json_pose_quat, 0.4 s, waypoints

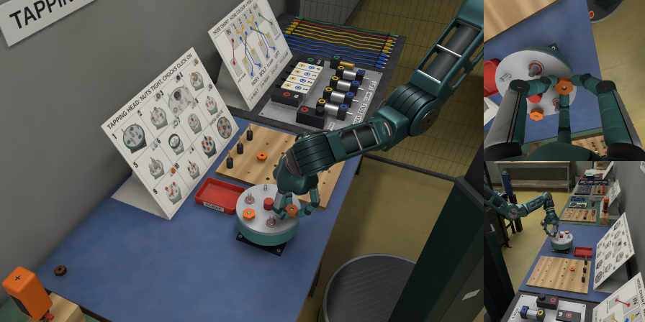R 38 456 98, 0 0 -100, -99 11 0, 26, tips 0 -22 152, 18 11 153, -18 11 152. Base. Camera -535 771 846, 70 -23 -68, -32 -95 -1
{"arm": {"position": [0.038, 0.456, 0.098], "rotation": [0.001, 0.666, -0.746, -0.002], "gripper": 0.026, "thumb": [0.000, -0.022, 0.152], "index": [0.018, 0.011, 0.153], "middle": [-0.018, 0.011, 0.152]}, "base": [0.000, 0.000, 0.000]}

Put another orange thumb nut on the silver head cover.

{"arm": {"rotation": [0.000, 0.909, -0.416, -0.003], "gripper": 0.032, "thumb": [0.000, -0.025, 0.152], "index": [0.021, 0.012, 0.153], "middle": [-0.022, 0.012, 0.152]}}
